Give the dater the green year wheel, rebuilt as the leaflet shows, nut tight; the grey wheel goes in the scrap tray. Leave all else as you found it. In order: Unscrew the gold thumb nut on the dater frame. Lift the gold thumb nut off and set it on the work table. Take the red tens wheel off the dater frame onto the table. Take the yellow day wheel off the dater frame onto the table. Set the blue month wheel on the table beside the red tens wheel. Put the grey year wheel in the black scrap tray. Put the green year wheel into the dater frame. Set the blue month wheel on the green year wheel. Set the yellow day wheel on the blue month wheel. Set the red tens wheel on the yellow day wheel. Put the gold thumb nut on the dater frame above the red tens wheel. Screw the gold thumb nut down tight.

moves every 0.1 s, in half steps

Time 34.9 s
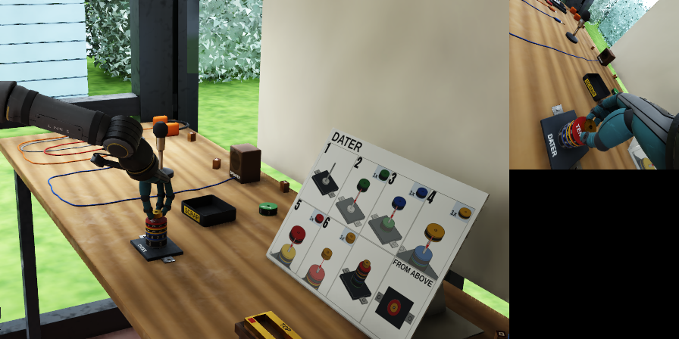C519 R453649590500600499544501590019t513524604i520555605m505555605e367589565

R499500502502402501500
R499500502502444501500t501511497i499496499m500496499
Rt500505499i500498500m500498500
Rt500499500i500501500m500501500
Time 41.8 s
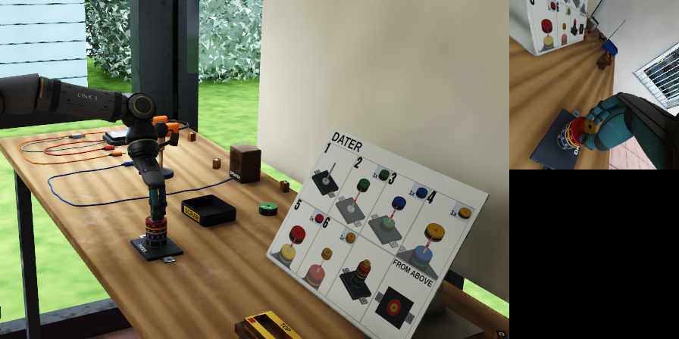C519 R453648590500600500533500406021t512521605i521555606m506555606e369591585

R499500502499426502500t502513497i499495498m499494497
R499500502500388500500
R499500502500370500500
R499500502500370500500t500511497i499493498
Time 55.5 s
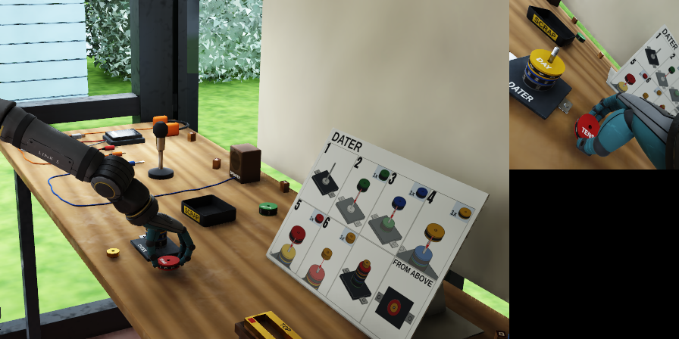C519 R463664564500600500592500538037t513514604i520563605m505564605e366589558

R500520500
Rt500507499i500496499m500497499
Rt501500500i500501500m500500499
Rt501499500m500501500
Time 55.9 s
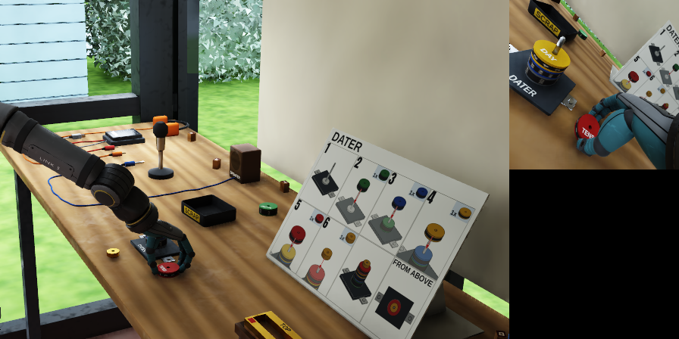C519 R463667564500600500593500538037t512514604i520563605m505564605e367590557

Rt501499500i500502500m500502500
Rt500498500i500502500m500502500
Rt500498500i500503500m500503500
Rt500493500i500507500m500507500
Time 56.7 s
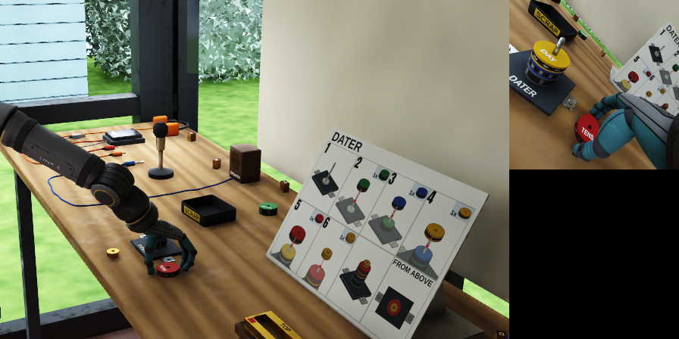C519 R463666564500600500593500538055t513506604i520573605m505573605e367590557

R501450503
R499420508
R495402517
R486396540
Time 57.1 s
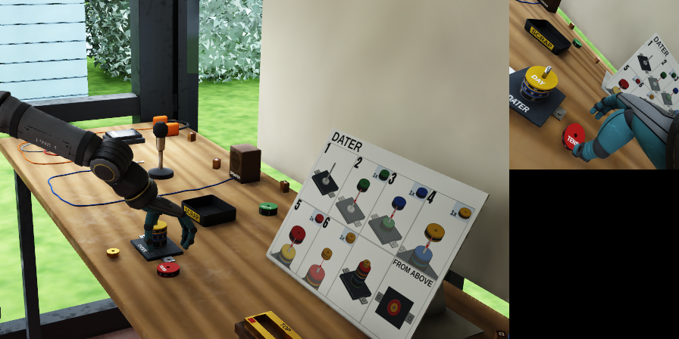C519 R462653565500600500593500538055t513505604i520573605m505573605e364588560

R477406562
R469434589
R463468604
R461506607
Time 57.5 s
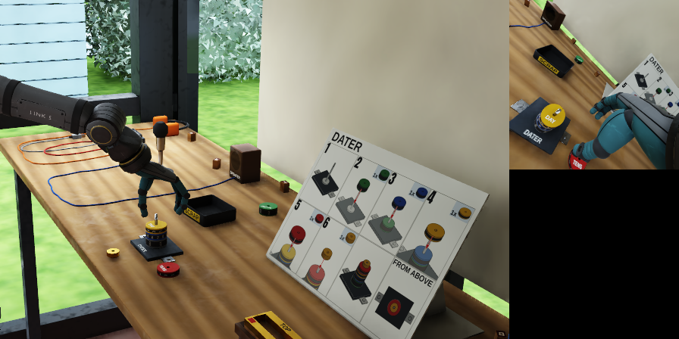C519 R457642580500600500593500538055t513505604i520573605m505573605e357584566

R467532592
R477554562
R490562530t500504500i500496500m500497500
R498560510t500506500i500495500m500495500
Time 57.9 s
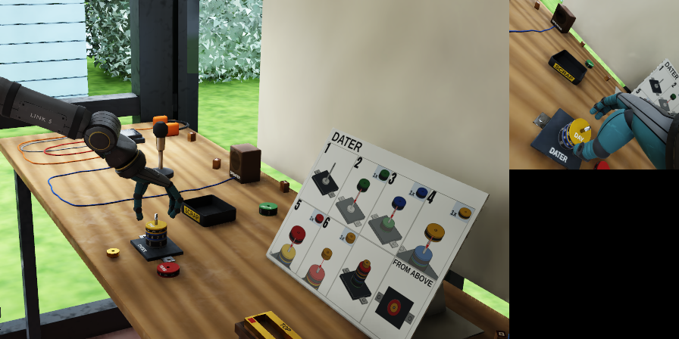C519 R453651590500600499593500538052t513507604i520571605m505572605e355583569

R501546503i500495500m500495500
R502526501t500505500i500495500m500495500
R500512500t500504500i500495500m500495500
Rt500504500i500495500m500495500
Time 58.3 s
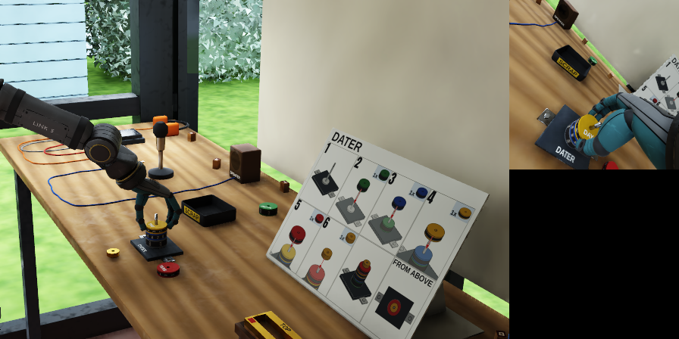C519 R453656591500600500593500538041t513512604i520565605m505566605e356584569

Rt499499500i500495500m500495500
Rt500501500i500499500m500499500
Rt500507499i499498499m500498499
Rt501513498i499496499m500496498
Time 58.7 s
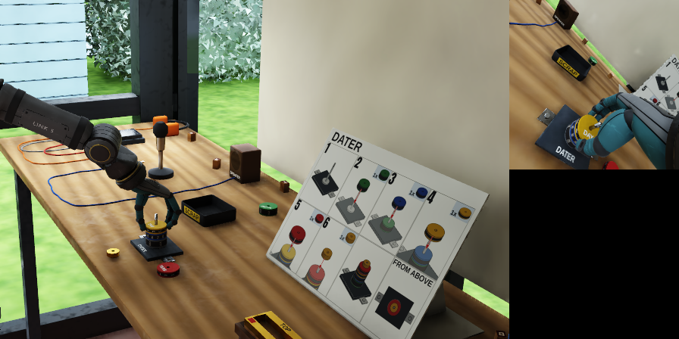C519 R453656590500600500593500538039t513513604i520563605m505564605e356584569

Rt501515498i499494499m500494498
Rt501513498
R502494501t501513498i500493499m500493499
R502474501
R499448504
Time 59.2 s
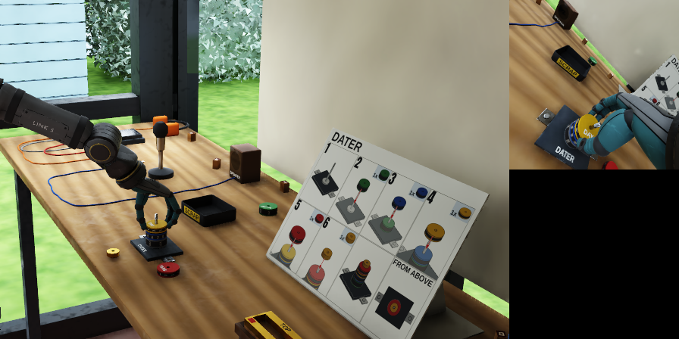C519 R453655590500600500593500538037t513514604i520563605m505564605e356584569

R488422514
R475414531
R449434562
R431466582
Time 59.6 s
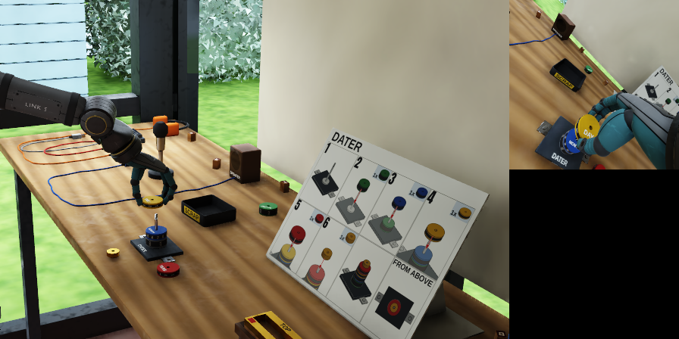C519 R450642595500600500593500538037t513514604i521563605m505564605e350582571

R423512590
R430548584
R447582563
R467598540
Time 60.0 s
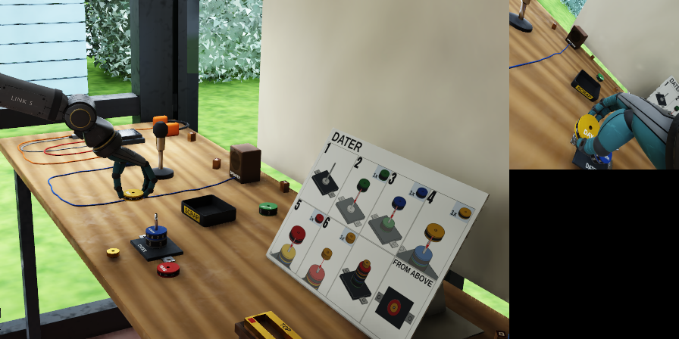C519 R437647609501600499593500538037t513514604i521563605m505564605e342581574

R484600519
R494588509
R499568504
R499550502
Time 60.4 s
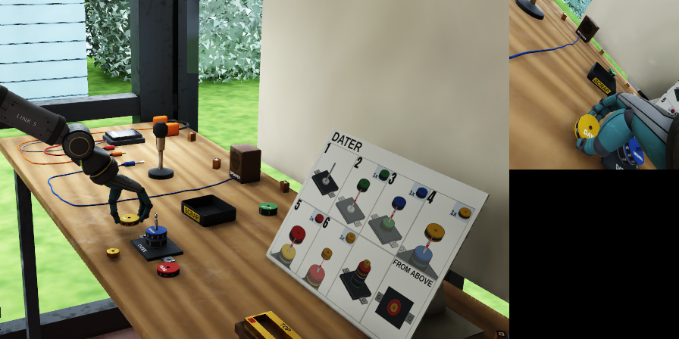C519 R435663612500600500593500538037t513514604i521563605m505564605e346582574

R500530500
Rt501510499i499495500m500495499
Rt500503500i500499500m500499500
Rt500499500i500501500m500501500
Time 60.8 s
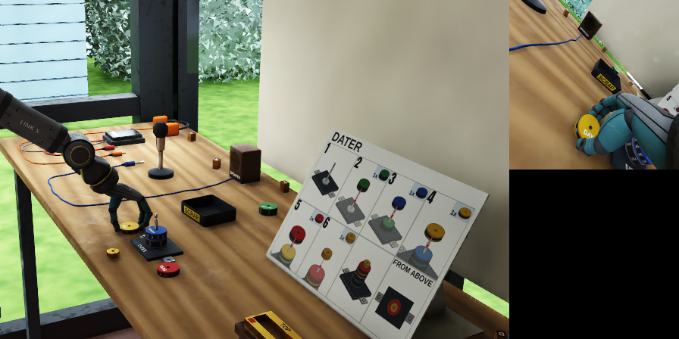C519 R435667612500600500593500538039t513513604i521564605m505565606e348582574

Rt500499500i500502500m500502500
Rt500498500i500502500m500502500
Rt500498500i500502500m500502500
Rt500494500i500506500m500506500
Rt500494500i500507500m500507500
Rm500505500
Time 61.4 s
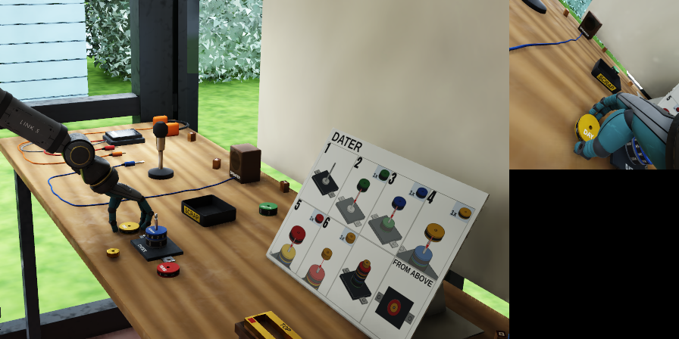C519 R435667612500600500593500538051t513508604i521570605m505571606e348582574

Ri499503500
R502488501
R502466501
R503436497
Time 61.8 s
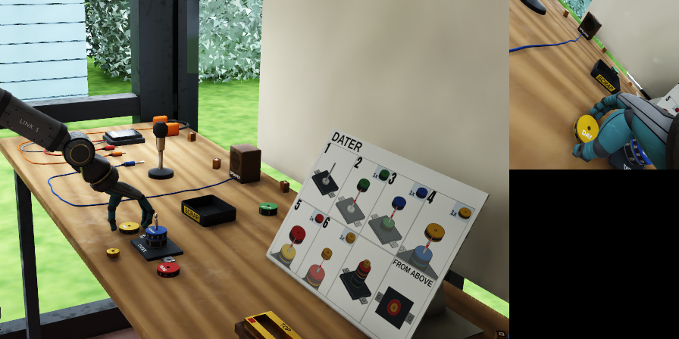C519 R435665612500600500593500538055t513505604i520573605m505573605e347582574

R507408492
R517394479
R535396460
R555416438
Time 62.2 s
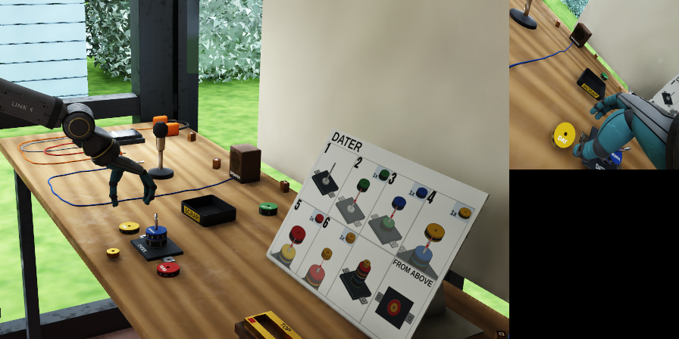C519 R438648609500600500593500538055t513505604i520573605m505573605e342581574

R571452419
R576492412
R569530418
R552558439500500500500e556514473
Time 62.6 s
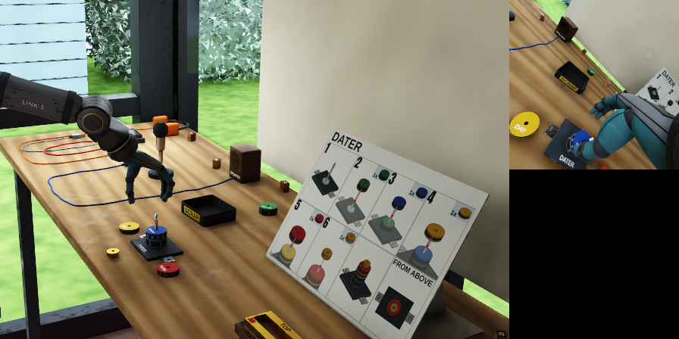C519 R450644595500600500592500538055t513505604i520573605m505573605e350582571

R530572467
R512572486t500506500i500495500m500495500
R503562499500500500500
R500544500m500495500
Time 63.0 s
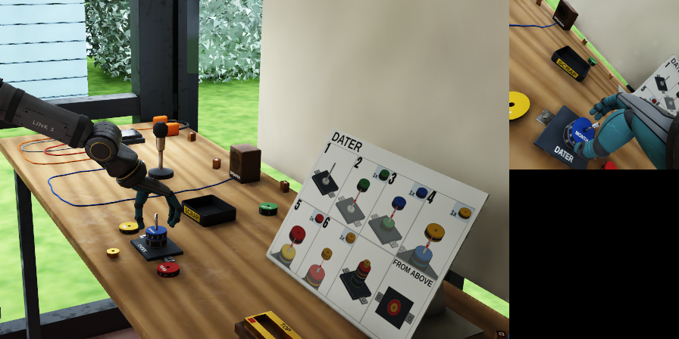C519 R453656590500600500592500538048t513509604i520569605m505570606e357584568

Rt500505500i500495500m500495500
R500508500t500504500i500495500m500495500
Rt500504500i500495500m500495500
Rt500499500i500495500m500499500
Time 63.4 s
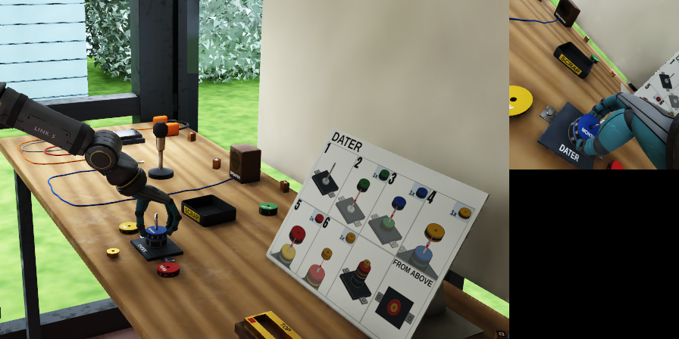C519 R453659590500600500592500538040t513513605i520565606m505565606e357585568

Rt500502500i500499500m500499500
Rt500508499i500497499m500496499
Rt501514498i500495499m500494498
Rt501514498i499494499m500493498
Rt501515498i499493499m500492498
R502490501i499492499
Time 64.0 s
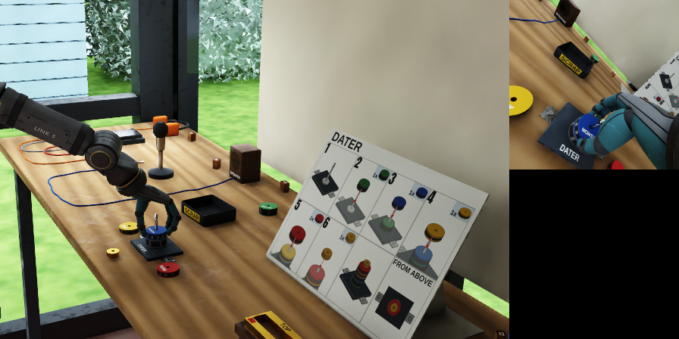C519 R453659590500600500592500538037t513514604i520563605m505564605e357585568

R502470501
R500444500
R500418500
R495410485
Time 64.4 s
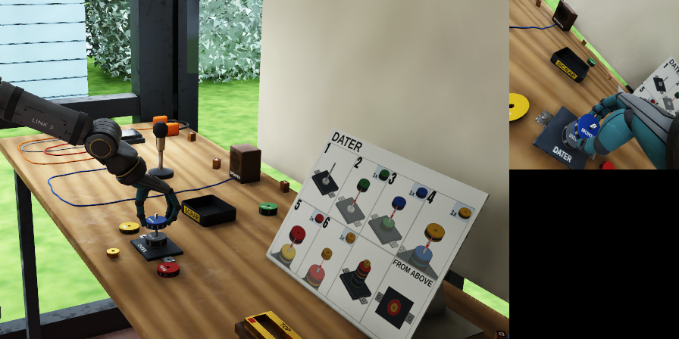C519 R453651590500600500592500538037t512514605i520563605m505563605e355584569

R486420455
R474446421
R466474398
R466510396
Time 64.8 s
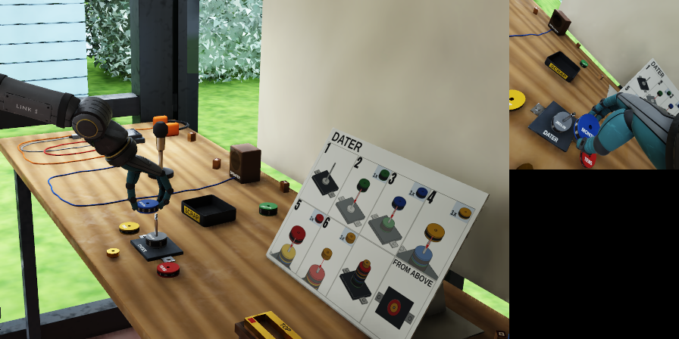C519 R449640579500600500592500538037t513514605i520563605m505564605e349582569

R470546408
R477576428
R484592453
R491592475
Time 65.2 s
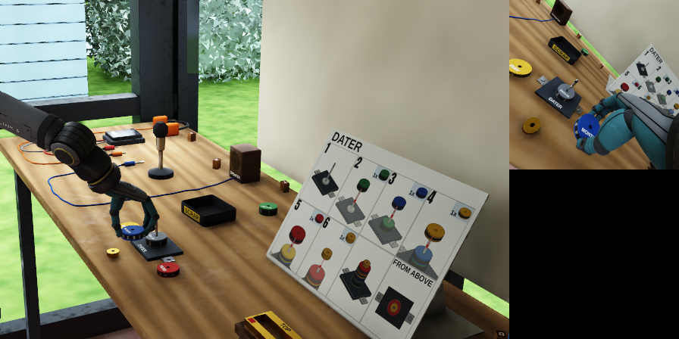C519 R445651566500600500592500538037t513514605i520563605m505564605e348582568

R497584490
R499570497
R500554500
R500536500
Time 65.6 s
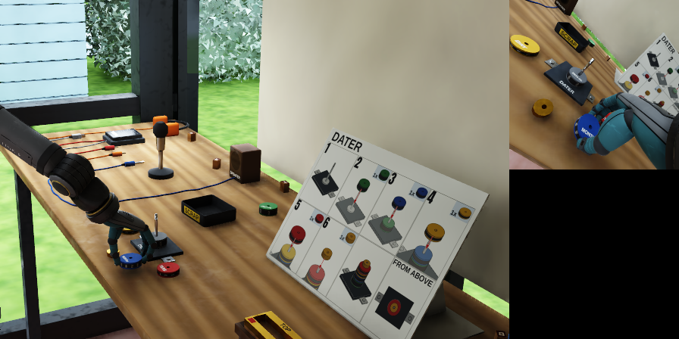C519 R444664564500600500592500538037t513514605i520563605m505564605e352583566

R502520501
R502508501t501508499i499496499m500496499
Rt500501500i500499500m500499500
Rt500499500i500501500m500501500
Rt500499500i500502500m500502500
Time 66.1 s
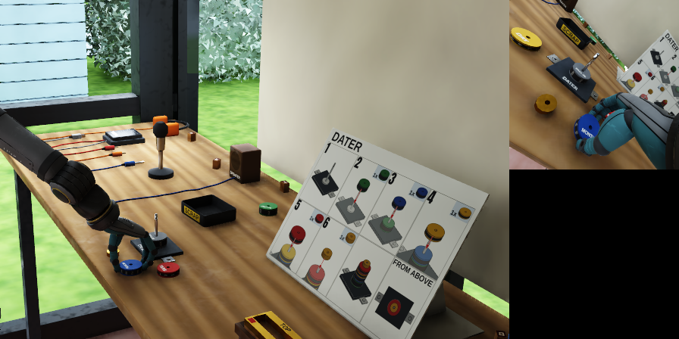C519 R444666564500600500592500538040t512512605i520564605m505565606e353583565

Rt500498500i500503500m500502500
Rt500498500i500503500m500503500
Rt500493500i500507500m500507500
Ri500507500m500507500
Ri500505500
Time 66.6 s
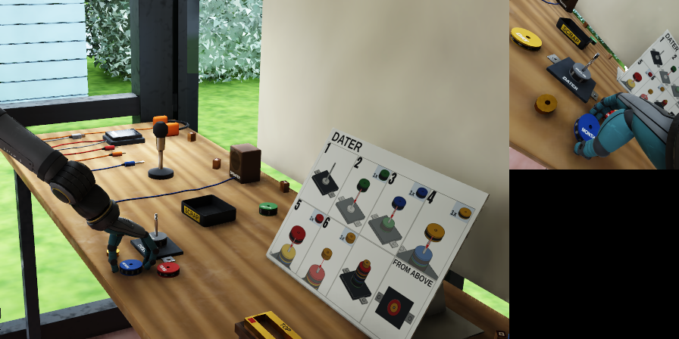C519 R444666564500600500592500538052t512507605i520571606m505571606e353583565

R500498500
R500482500
R502462501
R503432503
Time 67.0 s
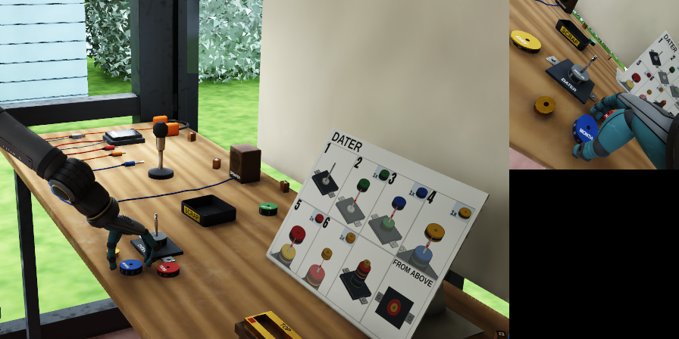C519 R444664564500600500592500538056t512505605i520573606m505573606e352583566

R504412510
R509400525
R516402547
R525424572
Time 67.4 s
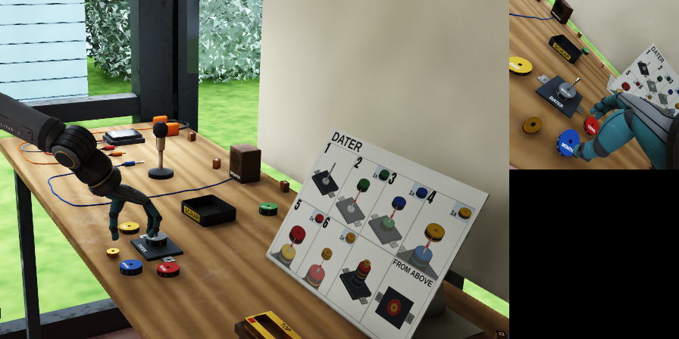C519 R446648568500600500593500538056t512505605i520573606m505573606e348582568

R531452594
R536488605
R536518605
R528550580
